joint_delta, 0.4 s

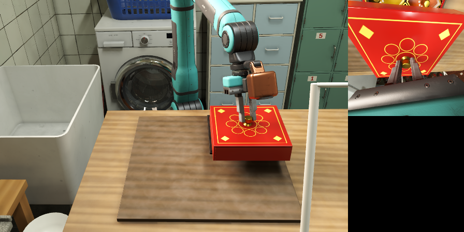R joints -27 -10 110 -1 56 3, 581 260 146, 37 17 -91, -42 91 0, 23. Camera 1447 227 705, -82 -17 -54, -18 98 -3

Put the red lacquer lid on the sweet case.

R463420568484515541477
